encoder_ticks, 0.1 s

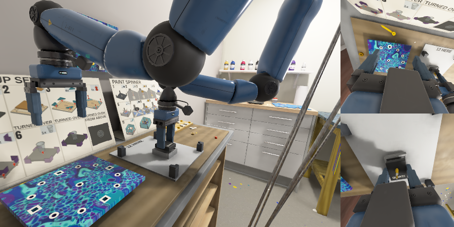R joints -31 8 91 0 -98 31, 429 -6 914, 0 0 -100, 0 -100 0, 50. L joints 5 27 85 0 -112 -5, 584 257 1032, 0 0 -100, 0 -100 0, 94. Torso joints 816. Base. Camera 145 461 1136, 49 -85 -21, -86 -51 5
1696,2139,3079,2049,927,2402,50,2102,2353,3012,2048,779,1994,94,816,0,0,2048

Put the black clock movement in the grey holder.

1699,2142,3072,2049,931,2400,40,2102,2353,3011,2048,779,1994,94,816,0,0,2048
